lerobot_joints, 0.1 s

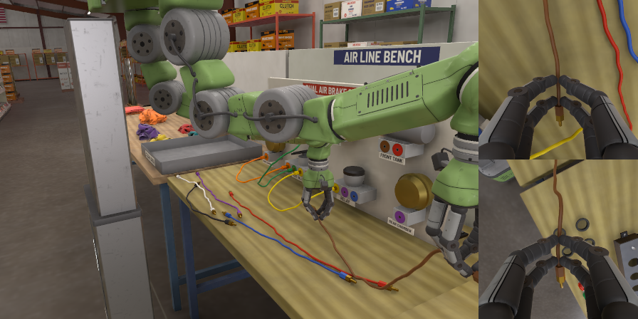R joints 69 23 59 27 54 -140 7, 279 -702 1064, 0 0 -100, 93 -38 0, 0, tips 19 -6 147, 18 8 148, -18 9 148, -18 -8 148. L joints -40 16 44 25 31 -102 45, 473 -132 863, 1 1 -100, -89 45 0, 1, tips 19 8 149, 18 -9 149, -18 -8 149, -18 10 149. Torso joints 808. Base. Camera -198 -974 1360, 42 86 -28, 89 -45 -4
{"right_j1.pos": 68.6, "right_j2.pos": 23.0, "right_j3.pos": 58.9, "right_j4.pos": 27.3, "right_j5.pos": 53.9, "right_j6.pos": -139.7, "right_j7.pos": 7.3, "right_grip.pos": 0, "right_thumb_x.pos": 18.9, "right_thumb_y.pos": -6.1, "right_thumb_z.pos": 147.4, "right_index_x.pos": 18.4, "right_index_y.pos": 8.0, "right_index_z.pos": 147.6, "right_middle_x.pos": -18.4, "right_middle_y.pos": 8.8, "right_middle_z.pos": 147.6, "right_ring_x.pos": -18.4, "right_ring_y.pos": -8.1, "right_ring_z.pos": 147.5, "left_j1.pos": -40.2, "left_j2.pos": 15.7, "left_j3.pos": 44.4, "left_j4.pos": 24.7, "left_j5.pos": 31.0, "left_j6.pos": -101.9, "left_j7.pos": 45.2, "left_grip.pos": 1, "left_thumb_x.pos": 18.5, "left_thumb_y.pos": 7.8, "left_thumb_z.pos": 148.6, "left_index_x.pos": 18.4, "left_index_y.pos": -9.2, "left_index_z.pos": 148.5, "left_middle_x.pos": -18.4, "left_middle_y.pos": -7.8, "left_middle_z.pos": 148.7, "left_ring_x.pos": -18.4, "left_ring_y.pos": 10.1, "left_ring_z.pos": 148.6, "t1.pos": 808.4, "forward.pos": 0.0, "left.pos": 0.0, "turn_left.pos": 0.0}

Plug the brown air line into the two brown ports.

{"right_j1.pos": 68.2, "right_j2.pos": 22.4, "right_j3.pos": 59.5, "right_j4.pos": 27.4, "right_j5.pos": 54.1, "right_j6.pos": -140.0, "right_j7.pos": 7.3, "right_grip.pos": 0, "right_thumb_x.pos": 18.7, "right_thumb_y.pos": 13.2, "right_thumb_z.pos": 136.7, "right_index_x.pos": 18.4, "right_index_y.pos": -19.3, "right_index_z.pos": 131.9, "right_middle_x.pos": -18.4, "right_middle_y.pos": -20.3, "right_middle_z.pos": 131.8, "right_ring_x.pos": -18.4, "right_ring_y.pos": 20.0, "right_ring_z.pos": 131.8, "left_j1.pos": -40.1, "left_j2.pos": 15.1, "left_j3.pos": 45.2, "left_j4.pos": 24.9, "left_j5.pos": 31.3, "left_j6.pos": -102.6, "left_j7.pos": 44.9, "left_grip.pos": 0, "left_thumb_x.pos": 18.5, "left_thumb_y.pos": -5.4, "left_thumb_z.pos": 142.5, "left_index_x.pos": 18.4, "left_index_y.pos": 8.0, "left_index_z.pos": 140.5, "left_middle_x.pos": -18.4, "left_middle_y.pos": 10.4, "left_middle_z.pos": 140.5, "left_ring_x.pos": -18.4, "left_ring_y.pos": -8.1, "left_ring_z.pos": 140.5, "t1.pos": 808.4, "forward.pos": 0.0, "left.pos": -0.2, "turn_left.pos": 0.0}
